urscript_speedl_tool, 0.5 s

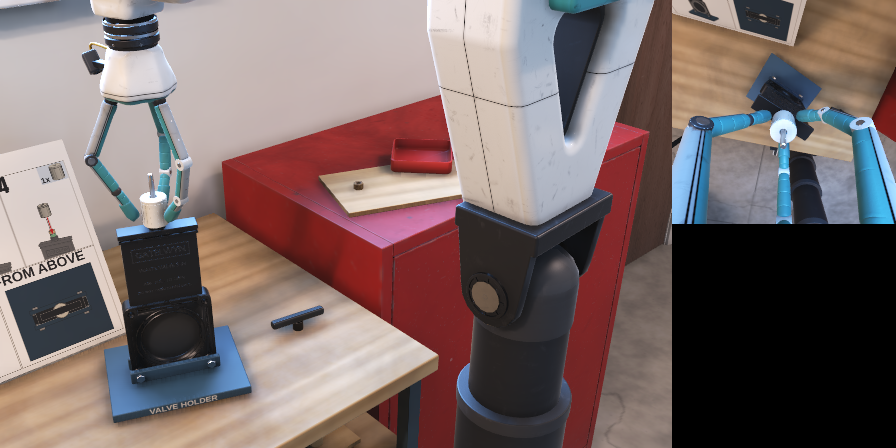R -227 432 876, 0 100 0, 92 0 39, 38, tips 0 -26 200, 22 13 199, -22 12 199. Camera 691, 0 46 89, 100 1 0

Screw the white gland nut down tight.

speedl(in_tool([0.000, 0.000, 0.000, 0.00, 0.00, 0.00]), a=5)
rq_move(213)
set_thumb([0.000, 0.010, 0.000])
set_index([-0.007, -0.004, 0.000])
set_middle([0.009, -0.004, 0.000])
